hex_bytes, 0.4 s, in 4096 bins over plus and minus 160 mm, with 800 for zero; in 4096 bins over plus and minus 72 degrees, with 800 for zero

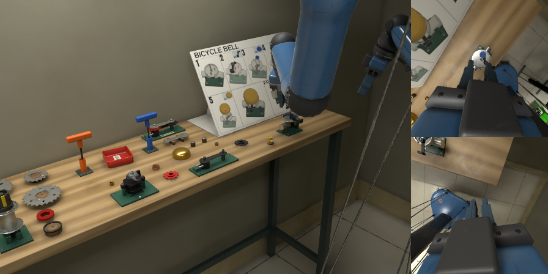R 505 470 1306, -30 94 16, 45 0 89, 14. L 252 495 1276, 16 93 32, 89 0 -46, 28. Base. Camera 603, -2 43 90, 100 4 0

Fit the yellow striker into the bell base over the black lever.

800800800800800800DA748A70C7C78F27E255CB4A800800800
